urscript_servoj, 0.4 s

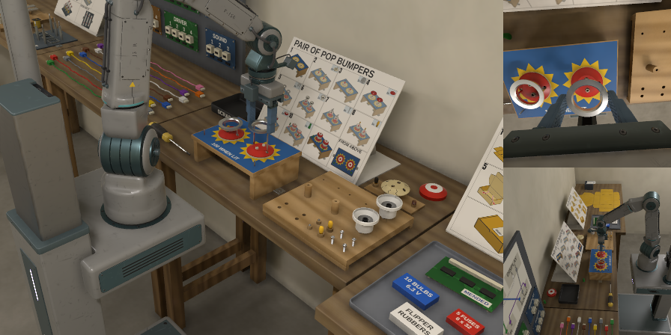R joints -39 4 -49 126 4 52 -12, 410 -50 139, 0 0 -100, -1 -100 0, 64. Torso joints 511. Base. Camera -474 -1010 821, 56 63 -53, 75 -66 1
servoj([-0.6859, 0.0696, -0.8575, 2.1907, 0.0666, 0.9074, -0.2008])
rq_move(106)
set_torso([0.511])
set_base([0.000, 0.000, 0.0000])

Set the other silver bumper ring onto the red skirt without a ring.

servoj([-0.6740, 0.0943, -0.8538, 2.2075, 0.0929, 0.8749, -0.2265])
rq_move(116)
set_base([0.000, 0.000, 0.0002])
